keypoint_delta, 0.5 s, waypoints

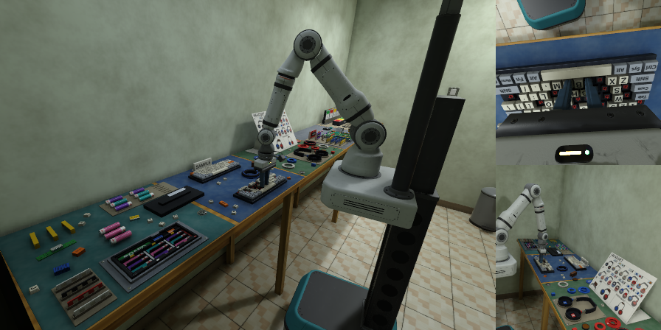R 91 479 1022, 1 100 0, -62 0 -79, 22. Base. Camera 523, 1 36 93, 100 -3 0

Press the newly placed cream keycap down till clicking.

R500497500490500487510500513
